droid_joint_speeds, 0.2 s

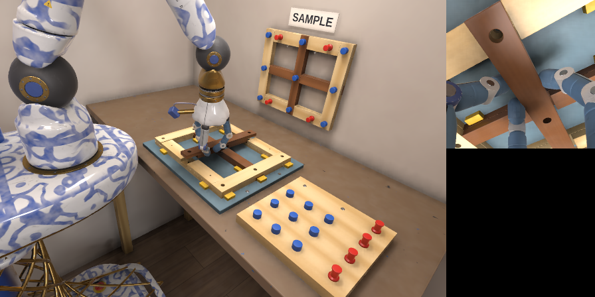R joints 31 17 5 132 10 30 -67, 376 -127 902, 8 8 -99, 84 54 11, 26, tips 0 -19 144, 24 14 147, -15 4 143. Torso joints 538. Base. Camera -25 -615 1276, 58 63 -51, 76 -65 6

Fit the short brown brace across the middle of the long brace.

[0.08, 0.11, 0.07, 0.06, 0.11, -0.22, -0.15, 0.92, 0.000, 0.000, 0.000, 0.000, 0.000, 0.000, -0.002, 0.007, 0.002, 0.000, 0.000, 0.000, 0.00]
